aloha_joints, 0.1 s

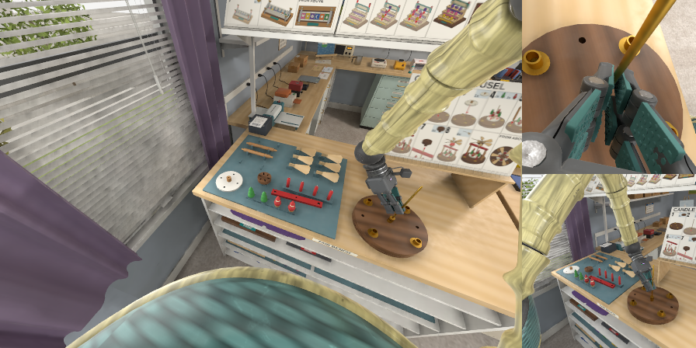R joints 133 -6 6 107 -43 -62 155, 645 -273 103, -28 -65 -71, -92 39 1, 5. Torso joints 671. Camera 125 30 660, 64 26 -72, 38 -93 0
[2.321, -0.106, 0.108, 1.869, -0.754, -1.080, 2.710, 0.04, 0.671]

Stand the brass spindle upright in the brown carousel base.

[2.319, -0.107, 0.108, 1.868, -0.754, -1.079, 2.710, 0.26, 0.671]
